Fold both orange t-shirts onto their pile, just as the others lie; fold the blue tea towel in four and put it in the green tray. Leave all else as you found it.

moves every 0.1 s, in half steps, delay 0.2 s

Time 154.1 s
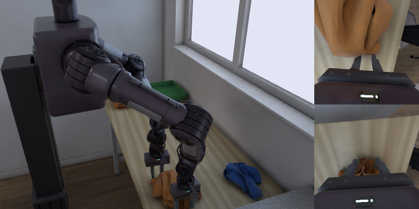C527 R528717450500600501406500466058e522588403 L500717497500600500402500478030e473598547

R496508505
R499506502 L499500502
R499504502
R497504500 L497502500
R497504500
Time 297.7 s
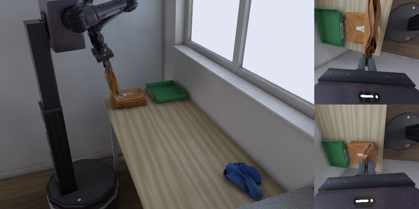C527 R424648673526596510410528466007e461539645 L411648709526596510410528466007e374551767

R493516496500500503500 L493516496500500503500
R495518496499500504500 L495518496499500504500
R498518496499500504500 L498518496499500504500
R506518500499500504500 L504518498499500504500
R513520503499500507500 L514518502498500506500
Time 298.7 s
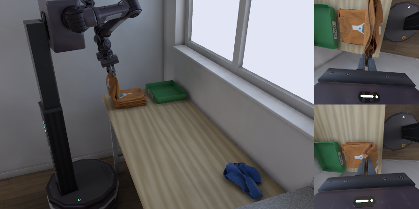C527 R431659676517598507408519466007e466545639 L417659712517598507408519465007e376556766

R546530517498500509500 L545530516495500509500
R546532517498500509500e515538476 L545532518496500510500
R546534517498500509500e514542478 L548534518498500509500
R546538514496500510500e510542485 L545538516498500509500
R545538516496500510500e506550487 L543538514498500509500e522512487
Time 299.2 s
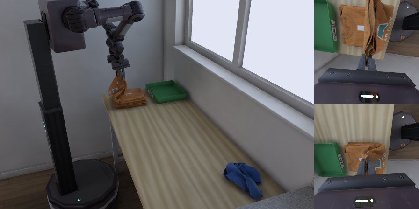C527 R446668682508600504407509465007e471552631 L432669718507600503407508465007e385559761

R542540516496500510500e501546493 L542540516496500510500e535528472
R539544513496500510500 L539542516495500512500e542530465
R538544515496500510500 L538544515495500512500e544532459
R536546516497500513500 L538546515496500510500
R535548512497500513500 L535548512495500512500
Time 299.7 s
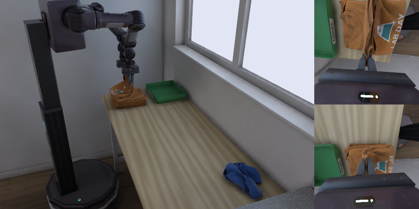C527 R458680687498600500406498465007e471563631 L444680722497600499407497465007e395566753

R532544512495500512500 L530546511497500513500
R528540511495500512500 L526542510498500511500
R522538509496500510500e471554527 L520540510496500510500
R519536506496500510500e465558525 L516538509496500510500
R513534503496502510500e458556532 L513534506496500510500
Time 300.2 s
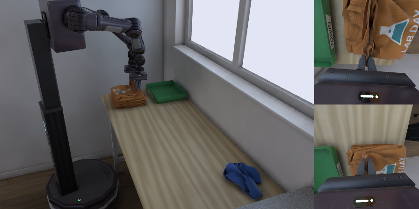C527 R467693690486599495408485465007e465575637 L453694726485599495408484465007e405577738

R510526501498502509500 L507526504498500509500
R506516500499500507500 L504512501498500506500
L501502498
R497500497 L498496499
L493496499503500500500
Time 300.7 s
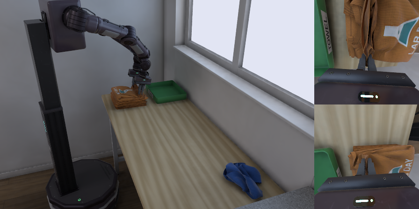C527 R470699691478597493409477466007e458583643 L456700727478597491409477466007e409587721

hold
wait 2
L493496499
R495496496
hold
hold
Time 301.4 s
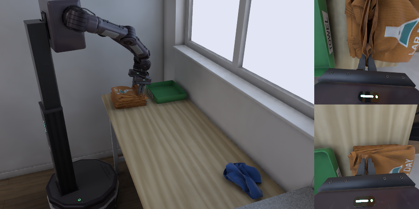C527 R470700691479597493409478466007e458584643 L456700727478597492409477466007e410588718

hold
L493494499
R497496497498500499505 L493492499498500499505
R497494497 L493492499500500497500
R498494499500498497508 L493492502500500497508
R500494497 L496490502500500497500
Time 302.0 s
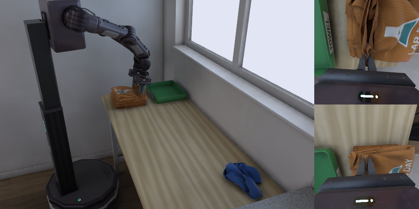C527 R470699692479598492409478466007e458583643 L457699727479598492409478466007e409587721

R501496498500500497511 L499490502501500496520
R507496501501500496500 L503494500501500496500
R510496501502500494512 L506496502501500496531
R513496501502500494500 L509496502502500494500
R513496503504500493508 L510494504504500493521
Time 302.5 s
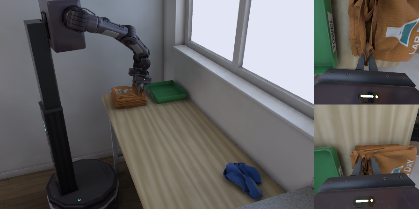C527 R471698692482598493408481465032e458583643 L458698728482598493408481466018e409585725

R516496506504500490500 L513494503504500490500
R519496506504500490500 L516494506504500490500
R526496507504500490500 L522496511504500490500
R530496508505500488500 L528496511505500488500
R532498509505500488500 L529496509505500488500
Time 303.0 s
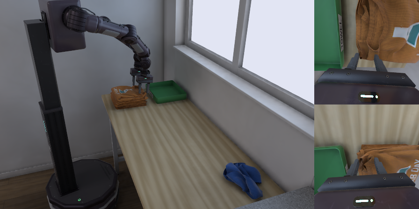C527 R478698695491600496407490465046e459582643 L464698730491600496407490465046e409584726

R527494508505500488500 L526494510505500488500
R517482505505500488500e509498492 L514482505505500488500
R509466502504500490500 L505466504504498490500
R498452499501500493500 L499452502502498491500
R493442496502500494500 L491442498502500494500
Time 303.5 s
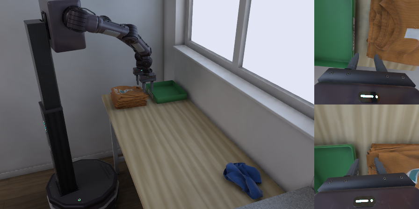C527 R484696697501600500407501464046e460581641 L471695732501600500406501465046e408583728

R484438491502500494500 L481436494501500496500
R474436488501500496500 L474434488501500496500
R462434485 L464434484501500496500
R455434482500500497500 L455434482e469454545
R459444483501500496500e514464478 L456444483500500497500
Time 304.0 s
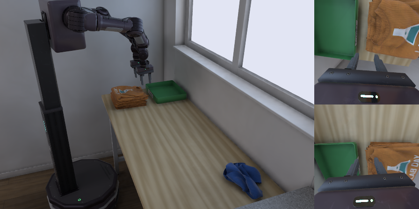C527 R480680696506600502407506464046e469570633 L467679731506600502407507464046e402570745

R467458487e508472488 L465458488
R481478491 L480478493500500500500
hold
hold
hold
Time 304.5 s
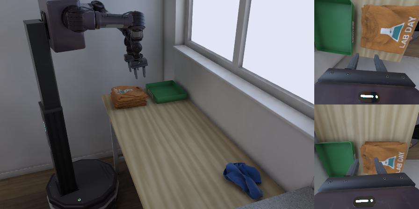C527 R472668692508600503407509464046e473562627 L458668728509600502407509464046e394561754

hold
hold
hold
L496498499
hold
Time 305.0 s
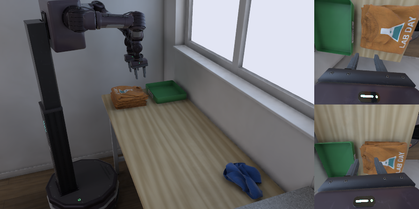C527 R472669692508600502407508464046e473562627 L458668728508600502407509464046e394561754

L498498499
hold
hold
B500498499
B501495498
B503490496
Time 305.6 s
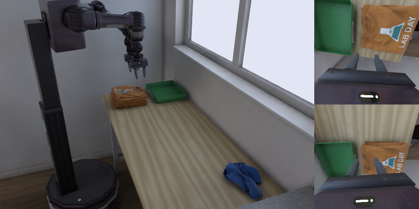C527 R473669692508600502407508464046e473562627 L458668728508600502407508464046e394561754

B504484494
B505477491
B506472489
B507467487
B508463486
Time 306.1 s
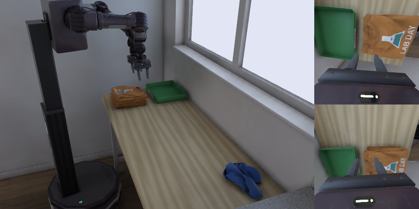C527 R481669682508600502406508467046e480562616 L468668718508600502406509467046e405561745

B509458484
B509454482
B510450480
B511446479
B512443478
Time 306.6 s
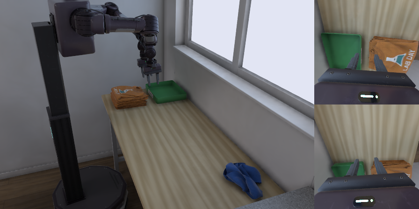C527 R497669659508600502404508472046e490562596 L486668696508600501404509472046e422561729

B512440477
B512438476
B513436475
B514435474
B514434474
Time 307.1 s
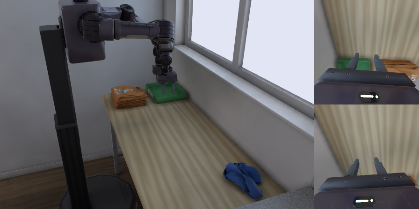C527 R520669621508600501402508481046e507562560 L512669659508600501402508481046e451561699

B513433474
B513432474
B513433474
B513435474
B513436475
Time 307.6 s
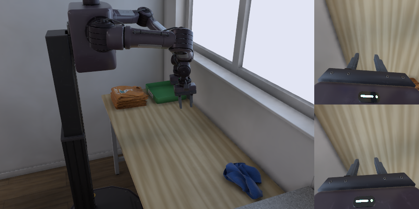C527 R544669572508600500401508492046e526562509 L540668610508600500401508492046e486561653

B513438476
B512440477
B512443478
B511446479
B510450480
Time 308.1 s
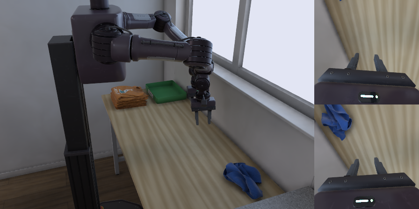C527 R559669529508600500400508501046e535562468 L559668568508600499400508501046e509561615

B510454482
B509458484
B508462485
B507467487
B506473489
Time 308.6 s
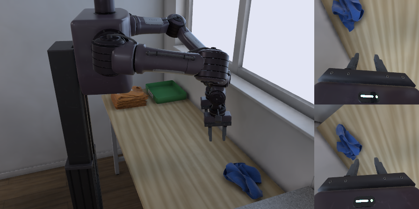C527 R568669499508600499401508507046e540562442 L570668538508600499401508507046e522561591

B505478492
B504483494
B502489496
B501495498
hold
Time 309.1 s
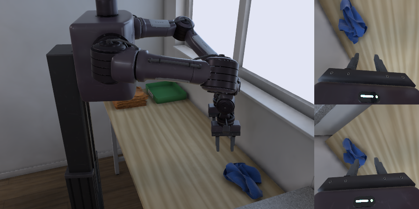C527 R571669482508600499401508510046e542562425 L575668521508600499401508511046e529561574

hold
hold
hold
hold
hold
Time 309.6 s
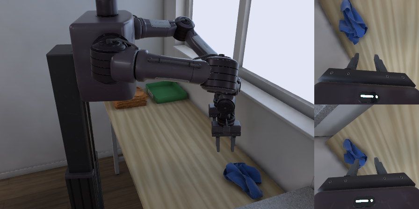C527 R571669482508600499401508511046e542562423 L575668521508600498401509511046e530561573

hold
hold
R497498500500498500500
R501494498500492500500 L500494500500498500500
R507490495500484500500 L503490500500496500500
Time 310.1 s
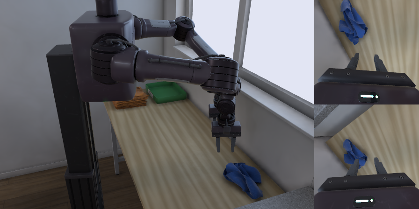C527 R571669482508600499401508510046e542562423 L575668520508600498401508511046e530561572

R511486494501474498500 L508486499500494500500
R512484492501466498500 L510484498500492500500
R515482492500462497500 L510482498500492500500
R515482492500462497500 L510482501502492501500
R515480492501462498500 L510482501502492501500
